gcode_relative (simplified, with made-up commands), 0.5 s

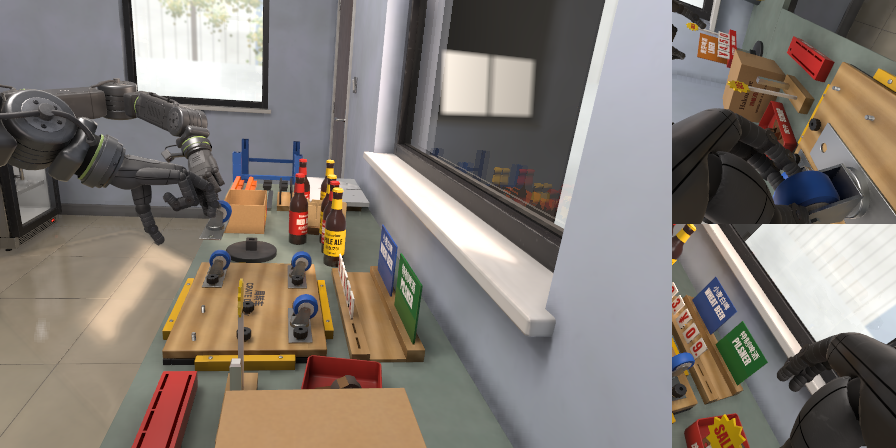R 561 -219 315, 38 9 -92, 79 48 38, 64, tips 12 1 105, 20 78 105, 6 78 105, -8 34 55, -18 33 50. L 550 152 235, 47 0 -89, 0 100 0, 16, tips 10 -23 104, 20 -52 105, 4 -52 105, -9 -36 47, -18 -35 43. Base. Camera 690 -822 519, 13 94 -31, 99 -11 6

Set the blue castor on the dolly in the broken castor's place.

T1 G91 G1 X-25.7 Y18.4 Z-58.9 A2.4 B1.3 C0.5 S55.4
T1 M100 (thumb) 0.0 4.7 0.0
T1 M100 (index) 0.0 -3.8 0.0
T1 M100 (middle) 0.0 -5.5 0.0
T2 G91 G1 X-4.7 Y-69.3 Z-32.4 A-0.6 B0.2 C0.5 S1.1
